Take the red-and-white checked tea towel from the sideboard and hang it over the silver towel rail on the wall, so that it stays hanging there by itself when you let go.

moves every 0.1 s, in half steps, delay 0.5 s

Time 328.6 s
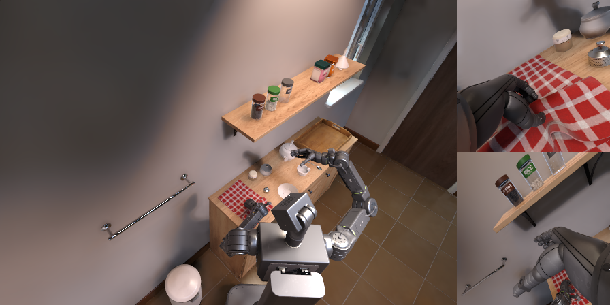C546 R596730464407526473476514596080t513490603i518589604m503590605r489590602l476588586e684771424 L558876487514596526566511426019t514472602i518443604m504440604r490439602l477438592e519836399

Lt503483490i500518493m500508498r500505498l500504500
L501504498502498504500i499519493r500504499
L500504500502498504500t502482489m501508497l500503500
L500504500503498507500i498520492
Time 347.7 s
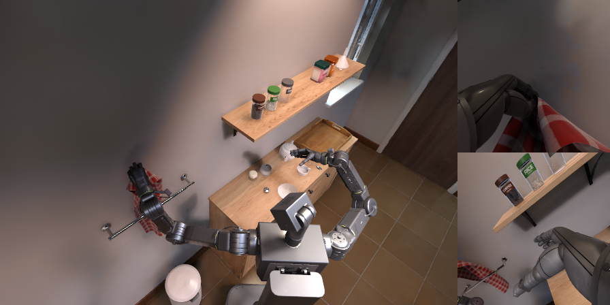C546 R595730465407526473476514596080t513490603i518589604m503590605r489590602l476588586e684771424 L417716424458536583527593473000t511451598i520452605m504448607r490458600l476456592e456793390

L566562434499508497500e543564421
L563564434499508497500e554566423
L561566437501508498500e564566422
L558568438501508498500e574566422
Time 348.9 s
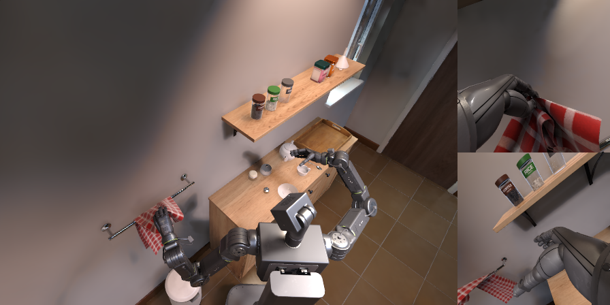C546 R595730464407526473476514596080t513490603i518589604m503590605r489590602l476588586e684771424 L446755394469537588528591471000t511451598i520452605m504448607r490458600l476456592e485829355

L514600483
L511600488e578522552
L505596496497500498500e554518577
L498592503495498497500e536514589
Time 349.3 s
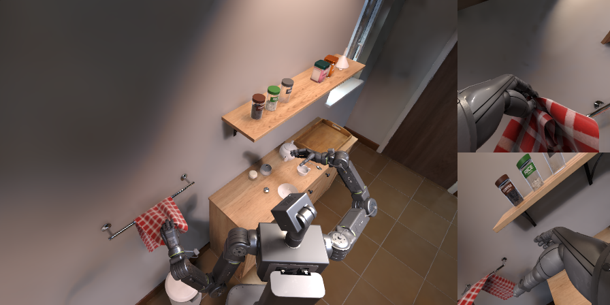C546 R595730464407526473476514596080t513490603i518589604m503590605r489590602l476588586e684771424 L450768390470537588528592472000t511451598i520452605m504448607r490458600l476456592e506837351

L492588512492496497500e532508574
L486586517492496497500
L483584522492494497500
L479580524492494497500
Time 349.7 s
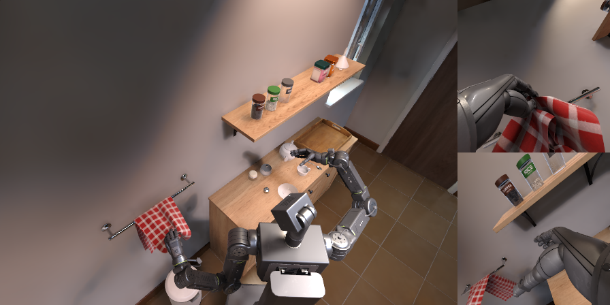C546 R596730464407526473476514596080t513490603i518589604m503590605r489590602l476588586e684771424 L452787388470537588528592471000t511451598i520452605m504448607r490457600l476456592e520841359

L476576529492494497500
L472574532492494497500e513498535
L473568533492496497500e505498539
L472562532493496496500e500498539
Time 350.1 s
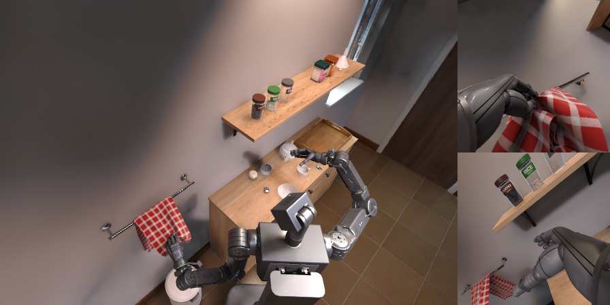C546 R595730465407526473476514596080t513490603i518589604m503590605r489590602l476588586e684771424 L450800390468540586530590469000t511451598i520452605m504448607r490457600l476456592e526842370

L472558532494496498500e497496537
L470556530494494498500e495496535
L472554532494494498500e492496538
L471552533494496498500e490496537
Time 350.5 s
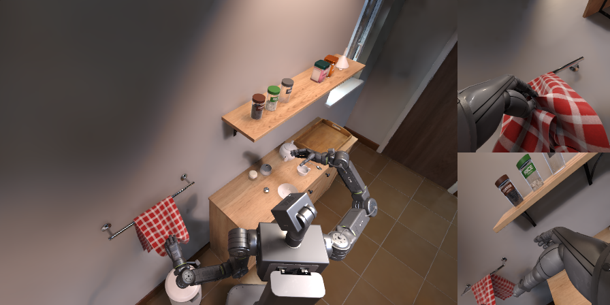C546 R596730464407526473476514596080t513490603i518589604m503590605r489590602l476588586e684771424 L446813396466543583532589467000t511451598i520452605m504448607r490457600l476456592e529841376

L469550535494496498500e485494540
L468550534494496498500e482492541
L468550534495496497500e483490539
L469548532495496497500e483490537
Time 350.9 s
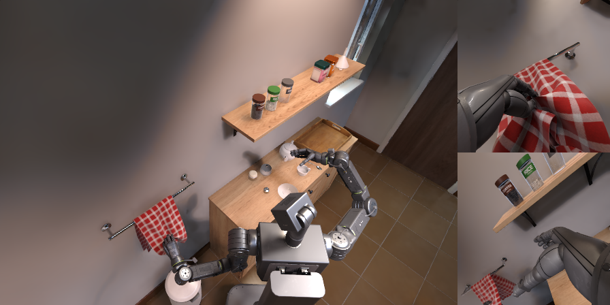C546 R596730464407526473476514596080t513490603i518589604m503590605r489590602l476588586e684771424 L441822401465546581534587465000t511451598i520452605m504447607r490457600l476456592e528841382

L478534522e488492528
L488518511
L496506502497498501500
hold
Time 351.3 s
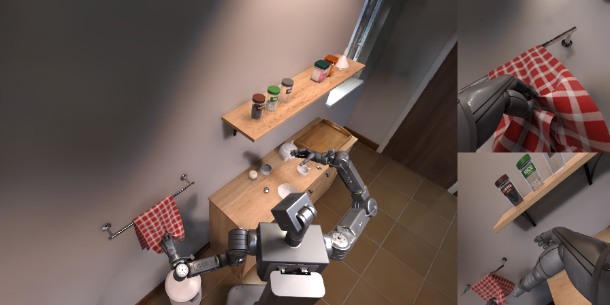C546 R596730464407526473476514596080t513490603i518589604m503590605r489590602l476588586e684771424 L436831407464549579536586463000t511451598i520452605m504447607r490457600l476456592e525840388

hold
hold
hold
hold
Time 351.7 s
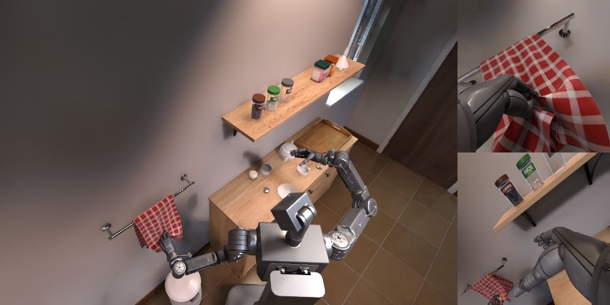C546 R595730464407526473476514596080t513490603i518589604m503590605r489590602l476588586e684771424 L433836410463551578537585462000t511451598i520452605m504447607r490457600l476456592e523839392

L497500498
hold
hold
L498500499
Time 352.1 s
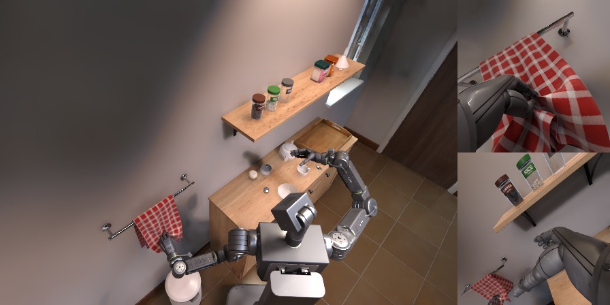C546 R596730464407526473476514596080t513490603i518589604m503590605r489590602l476588586e684771424 L433836411463551577537585462000t511451598i520452605m504447607r490457600l476456592e523839392

hold
hold
hold
hold
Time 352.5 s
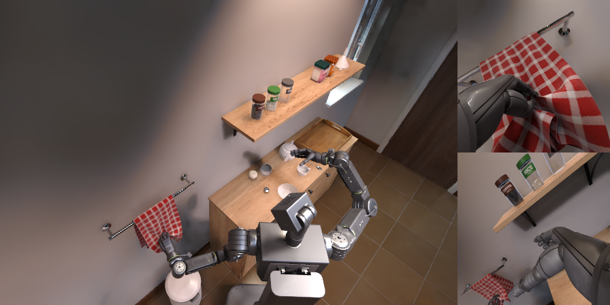C546 R596730464407526473476514596080t513490603i518589604m503590605r489590602l476588586e684771424 L432836410463551577537585462000t511451598i520452605m504447607r490457600l476456592e523839392

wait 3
Li496520490
Lt505491494i496515493m500512494r500499501l500498500
Lt503508503i497504498m500505497r500494501l500493500
Lt502521507i498497500m500501498r500490502l500490500
Lt504524507i499496500m501500498r500491501
Lt505525507i499495500m501500498
Lt503512502
